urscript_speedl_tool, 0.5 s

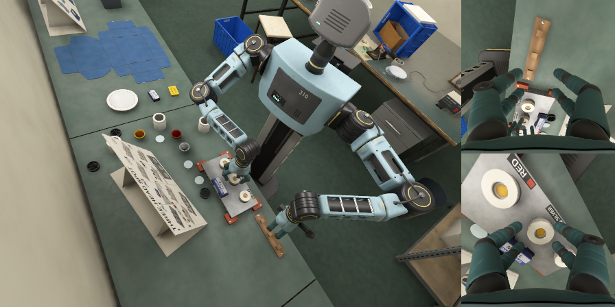R 191 870 422, 0 100 0, 99 0 -15, 47, tips 19 -31 131, 19 32 131, -19 31 131, -19 -31 131. L 334 792 203, 0 100 0, -70 0 -72, 46, tips 19 31 131, 19 -31 131, -19 -32 131, -19 31 131. Base. Camera 944, 17 84 52, 98 -19 0

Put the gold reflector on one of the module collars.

speedl(in_tool([0.057, -0.213, -0.014, 0.00, 0.00, 0.00]), a=5) # right
rq_move(148) # right
set_thumb([0.000, 0.000, 0.000]) # right
set_index([0.000, 0.000, 0.000]) # right
set_middle([0.000, 0.000, 0.000]) # right
set_ring([0.000, 0.000, 0.000]) # right
speedl(in_tool([-0.001, 0.000, 0.000, 0.00, 0.00, 0.00]), a=5) # left
rq_move(150) # left
set_thumb([0.000, 0.000, 0.000]) # left
set_index([0.000, 0.000, 0.000]) # left
set_middle([0.000, 0.000, 0.000]) # left
set_ring([0.000, 0.000, 0.000]) # left
set_base([0.000, 0.000, 0.000])
